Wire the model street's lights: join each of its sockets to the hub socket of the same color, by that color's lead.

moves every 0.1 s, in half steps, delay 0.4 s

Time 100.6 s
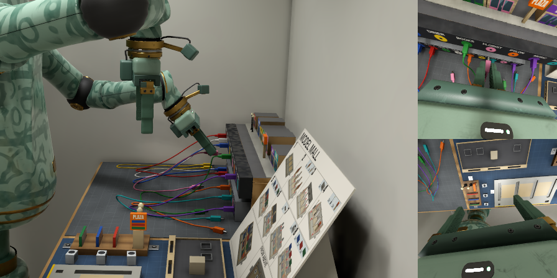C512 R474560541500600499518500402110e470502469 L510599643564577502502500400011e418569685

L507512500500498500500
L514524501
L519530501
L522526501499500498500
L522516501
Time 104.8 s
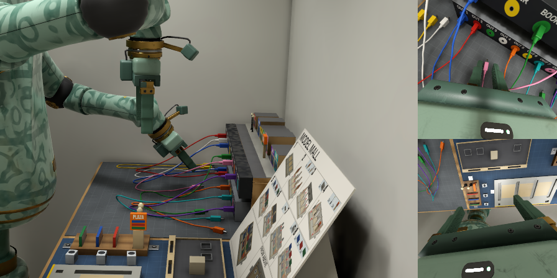C512 R474560541499600499518500402110e470502469 L497618670560577523537499407022e400569692

hold
L503514501
L505528501
L505536501500502500500
L505534504500504500500
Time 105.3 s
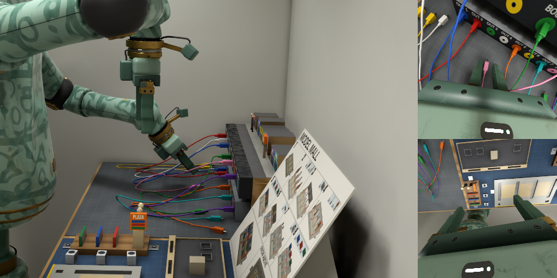C512 R474560541499600499518500402110e470502469 L497619670560577523537500407022e400570691

L504532502
L503528501
L503524501
L503518501
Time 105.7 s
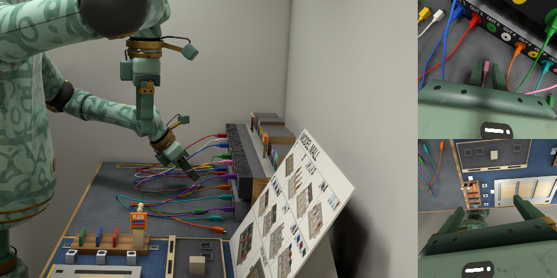C512 R474560541499600499518500402110e470502469 L498625670560577523536500407022e400572689

L500510500
L500504500
hold
L500504500501500502478
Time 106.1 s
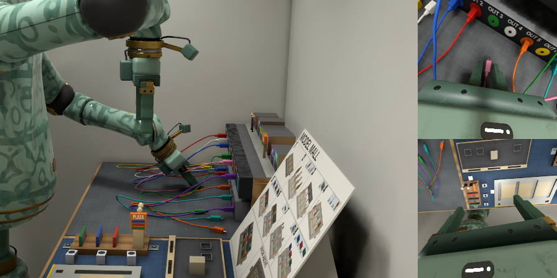C512 R474560541499600499518500402110e470502469 L499631671560577522535500406022e401574687

hold
hold
hold
hold
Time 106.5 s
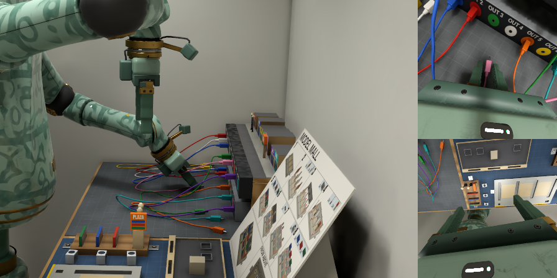C512 R474560541500600500518500402110e470502469 L499631671561576522535499406022e401574687

hold
L497484502
L495460503
L497430502500504500500e498468529
L495410499500508500500e501458537
L497400490500512500500
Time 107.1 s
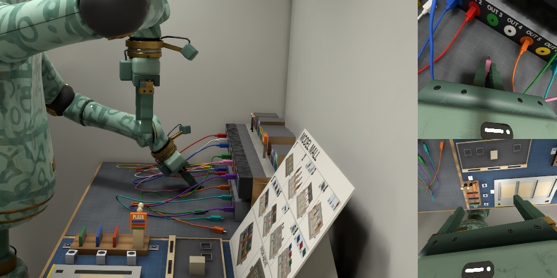C512 R474560541499600500518500402110e470502469 L499631670560577522535500406011e401574688

L499402478500514500500
L499424447500516500500
L498452418500518500500
L499480399500518500500
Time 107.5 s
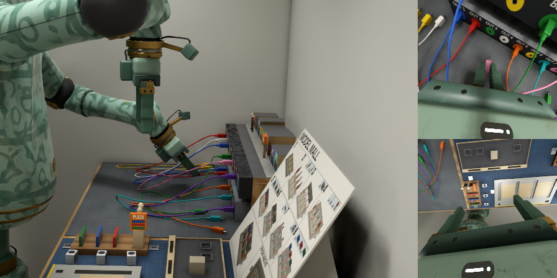C512 R474560541499600499518500402110e470502469 L498619670561577521532500405011e400569692

L497496393500516500500
L499502392500516500500
L497502393500516500500e539534452
L498504394500516500500e538532450
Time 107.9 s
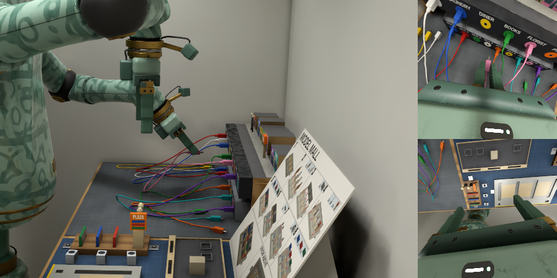C512 R474560541499600499518500402110e470502469 L498602658563577513520500402011e405567692

L502512404500514500500e534530448
L525540439498510501500e525522460
L547566477e521512472
L554572501e516506479
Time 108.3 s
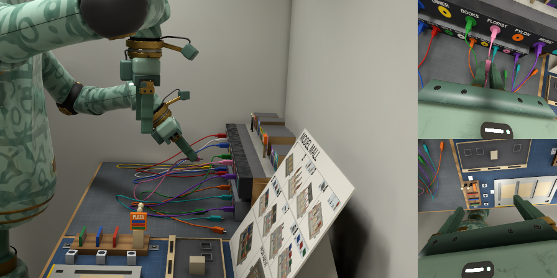C512 R474560541499600499518500402110e470502469 L498603638564577507510500400011e411573684

L547562505e515504482
L534542503
L523528503
L511512503
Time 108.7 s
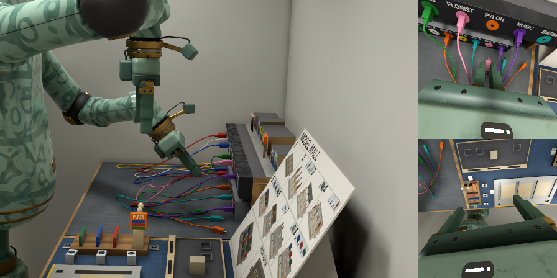C512 R474560541500600499518500402110e470502469 L503610625564577502503500400011e417578676

hold
hold
hold
hold
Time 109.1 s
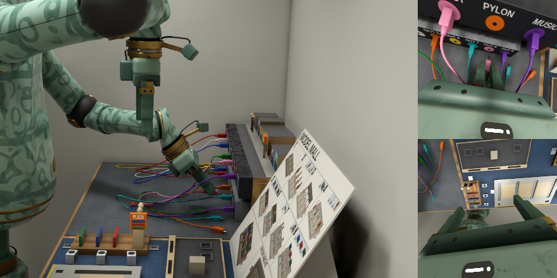C512 R474560541499600499518500402110e470502469 L510620625564577502503500400011e420579672

L508510502
L515522503
L519528501
L521524500
L522514499
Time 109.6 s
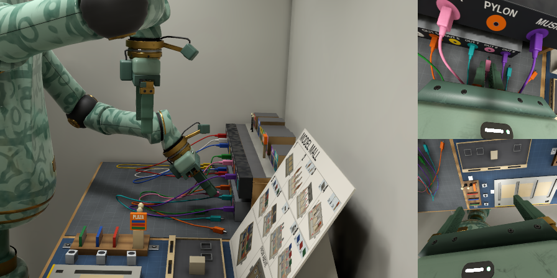C512 R474560541499600499518500402110e470502469 L511621625564577502503500400011e421579672

L523506500
L523500500
L523498500
L528500504
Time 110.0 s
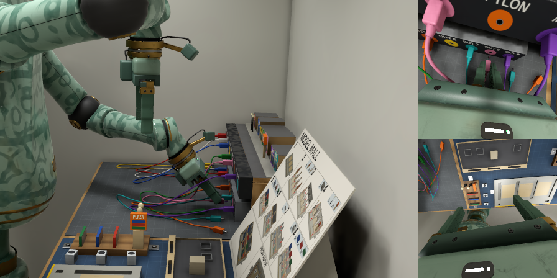C512 R474560541499600499518500402110e470502469 L515626626564577502503500400011e422579670

L528500504501498497500
hold
L522500506
hold
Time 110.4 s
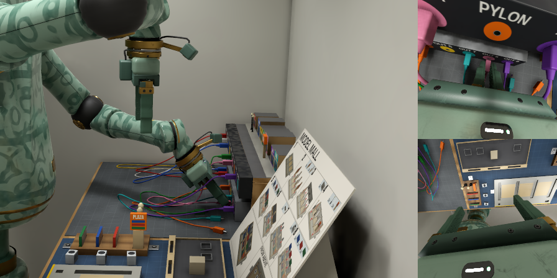C512 R474560541500600499518500402110e470502469 L519626625563577501502500400011e426579667

hold
L509500504
L500500504501500497511
L498500504501500497500
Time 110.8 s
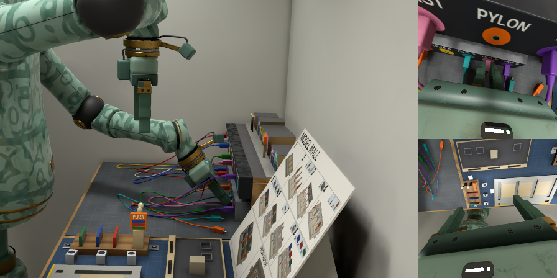C512 R473560541500600499518500402110e470502469 L520626625563578501503500400011e426579667

hold
hold
hold
hold
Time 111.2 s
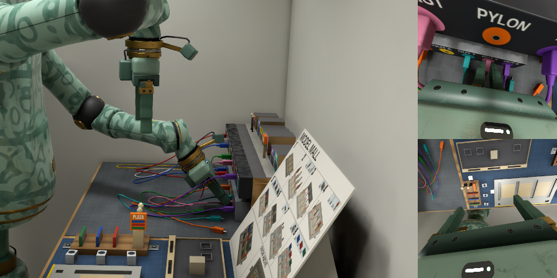C512 R474560541499600499518500402110e470502469 L520626625563577501503500400016e426579667

hold
L483486498
L463472496500498500500e482500520
L448468491500490500500e475508512
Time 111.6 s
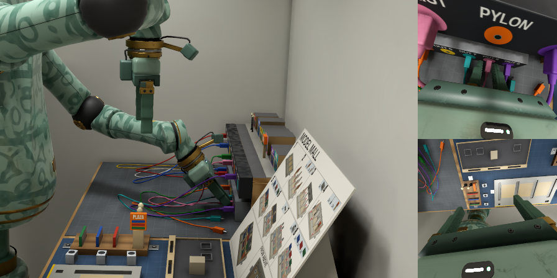C512 R474560541499600499518500402110e470502469 L519627626564577502503500400022e425579667

L442472483500482500500e472520496
L438480478500476500500
L442486476500474500500
L456492480500480500500
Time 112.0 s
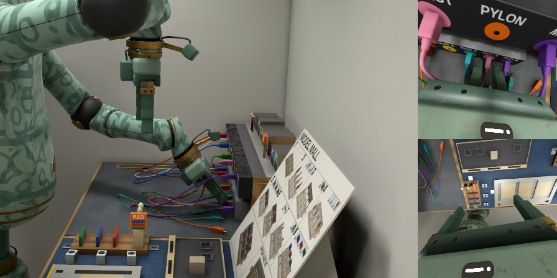C512 R474560541499600499518500402110e470502469 L515623625564577502504500400022e422580670

L471494487502486499500
L485498495
hold
hold
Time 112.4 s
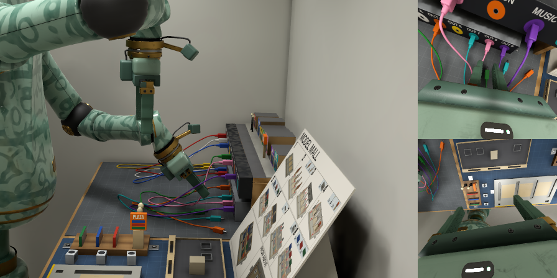C512 R474560541499600499518500402110e470502469 L504620621563577511518499402022e417584666

hold
hold
L502514499
L504528500500498500500
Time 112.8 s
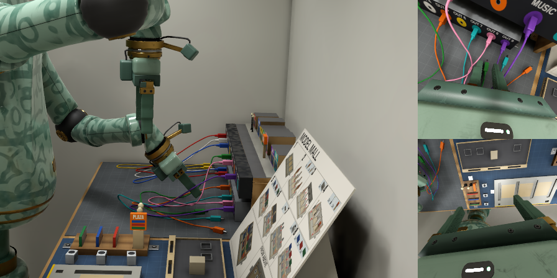C512 R474560541499600499518500402110e470502469 L500619620563576515524500403022e415587663

L505536501
L505534501
L504530502
L503528501e504496502
L503524501
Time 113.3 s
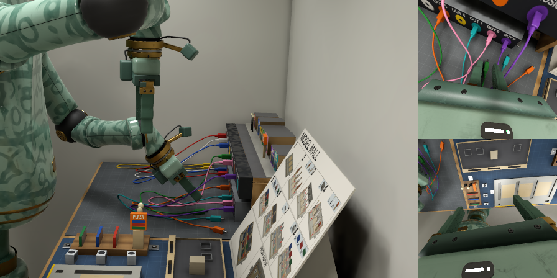C512 R474560541499600499518500402110e470502469 L501622620563576516524500403022e415587662

L503516501
L500508500
hold
hold
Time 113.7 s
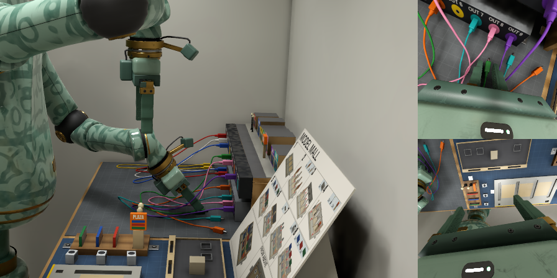C512 R474560541500600499518500402110e470502469 L502629620563576516525500403022e415587662

L500504500499500503478
hold
L499504503
hold
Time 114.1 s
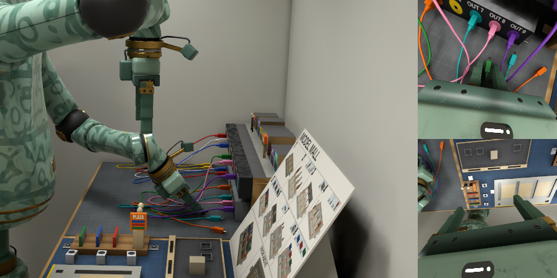C512 R474560541500600499518500402110e470502469 L502631620563576516525500403022e415587662

hold
hold
L498482504
L495456503
L496426500500502500500
